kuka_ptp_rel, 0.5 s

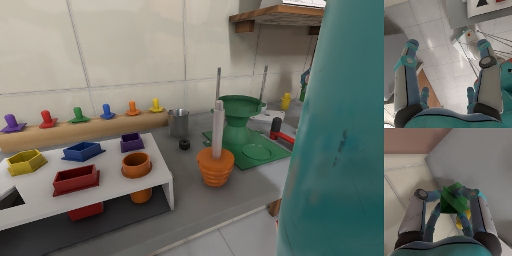R joints 145 146 -139 51 77 -49 -135, 131 -934 87, 29 -50 -81, 33 85 -41, 30, tips 0 -18 122, 22 0 123, 0 25 123, -20 0 122. L joints 98 50 -55 104 -70 108 -9, 395 139 329, 0 0 -100, 0 -100 0, 126, tips 0 73 123, 73 0 123, 0 -73 123, -73 0 123. Torso joints 398. Base. Head -56 25. Camera 128 -77 242, 50 -75 -43, -83 -56 0

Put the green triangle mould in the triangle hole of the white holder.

R: PTP_REL {A1 -16.95, A2 0.61, A3 8.45, A4 11.03, A5 10.19, A6 6.63, A7 2.41}
R: GRIP(14.5)
R: SET_index({index_x -0.1, index_y 1.0, index_z -0.1})
R: SET_ring({ring_x -0.4, ring_y 1.0, ring_z -0.3})
L: PTP_REL {A1 0.03, A2 -0.02, A3 -0.01, A4 -0.05, A5 0.00, A6 0.01, A7 -0.01}
